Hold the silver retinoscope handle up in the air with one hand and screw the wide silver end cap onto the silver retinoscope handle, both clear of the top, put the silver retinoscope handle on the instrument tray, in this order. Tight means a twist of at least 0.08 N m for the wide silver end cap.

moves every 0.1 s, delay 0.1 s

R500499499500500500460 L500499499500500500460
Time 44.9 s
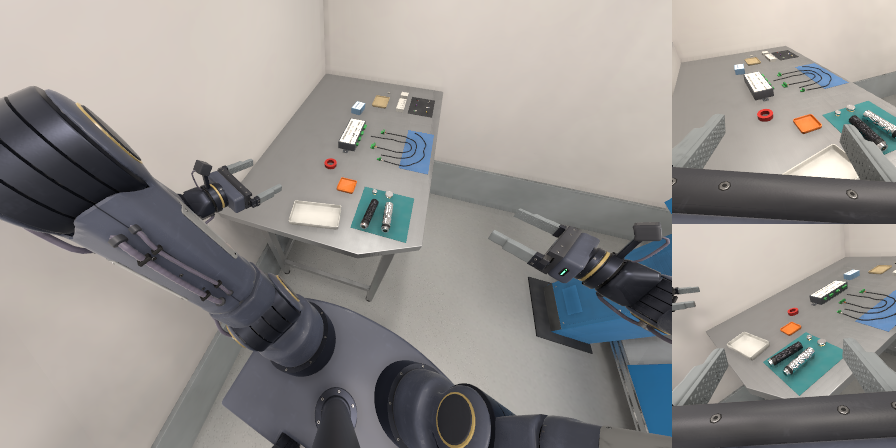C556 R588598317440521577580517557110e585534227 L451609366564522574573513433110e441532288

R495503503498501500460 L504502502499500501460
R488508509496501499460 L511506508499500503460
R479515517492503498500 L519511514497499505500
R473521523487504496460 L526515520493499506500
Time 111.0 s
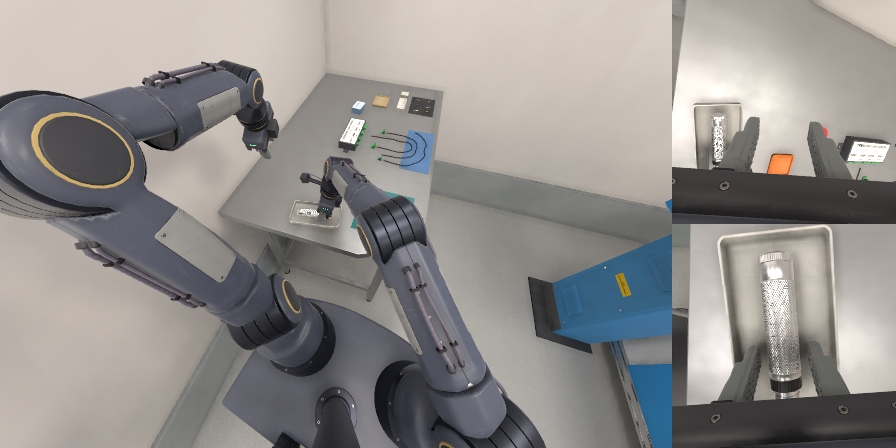C556 R486664371473596505515500599044e522577299 L451605387495591540513461591045e439532289

R509458497
R507458497
R505461498
R503468499
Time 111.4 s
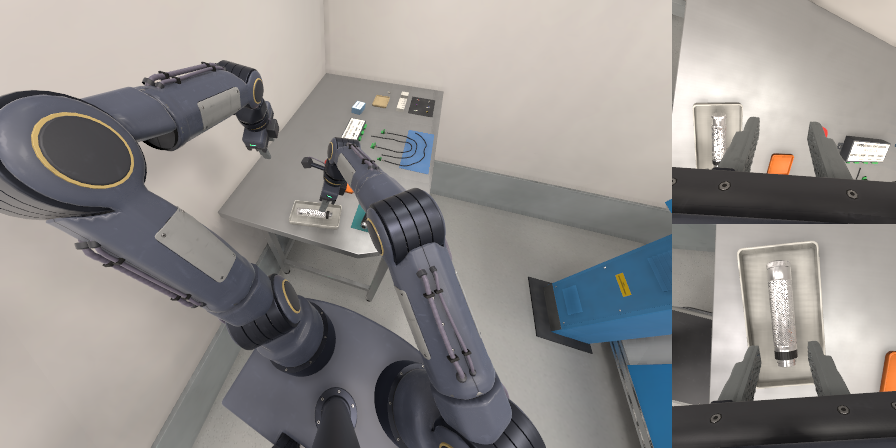C556 R489648371473596505515500599044e524569296 L451605387495591540513461591045e439532289

R502477499
R501486499
R500494498
hold
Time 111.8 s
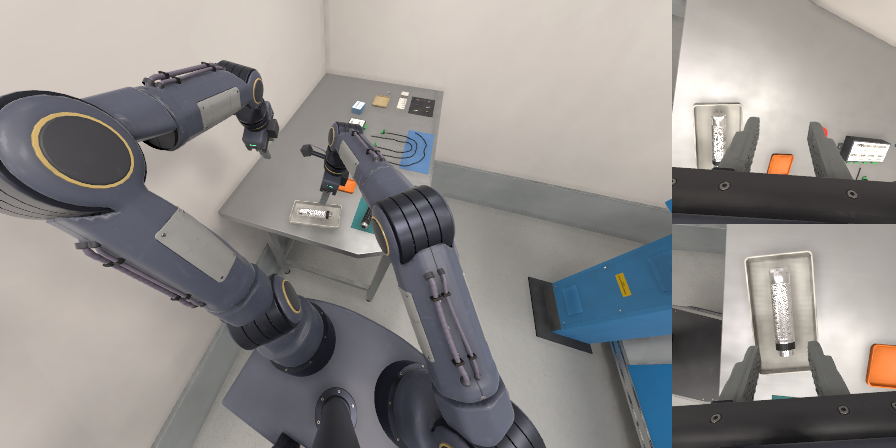C556 R490639371473596504515500599044e526566294 L451605388495591540513461591045e439532289

hold
hold
hold
hold
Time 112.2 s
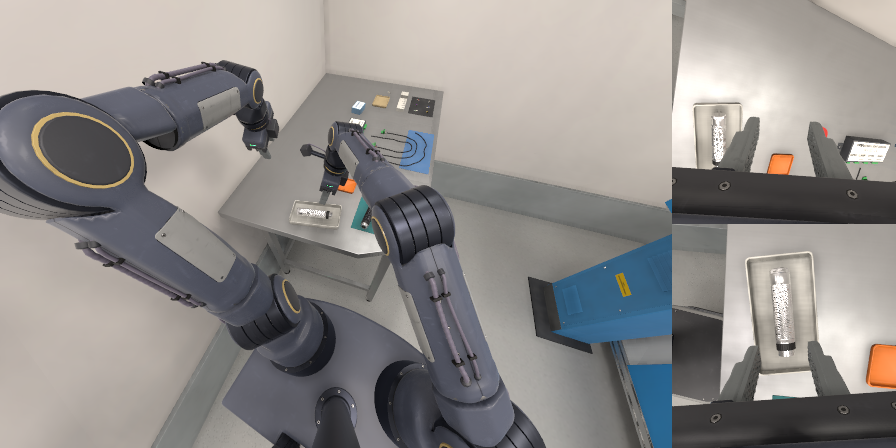C556 R490639371473596504515500599044e526565294 L451605387495591540513461591045e439532289

hold
hold
hold
hold
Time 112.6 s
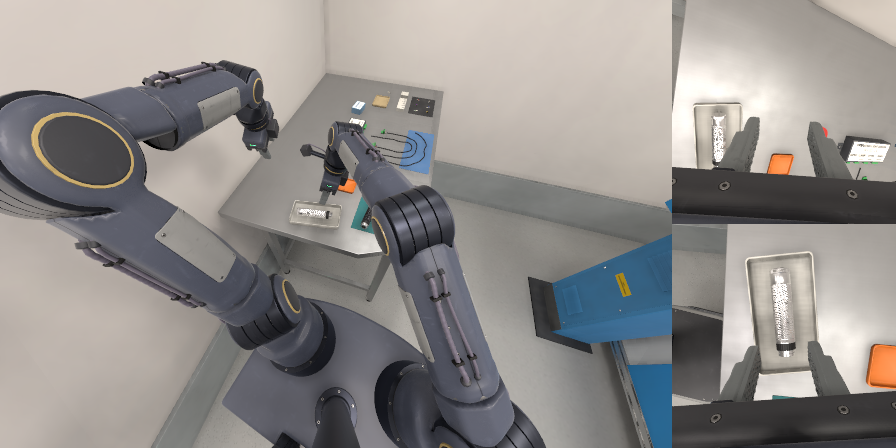C556 R490639371473596504515500599044e526565294 L451605387495591540513461591045e439532289

done
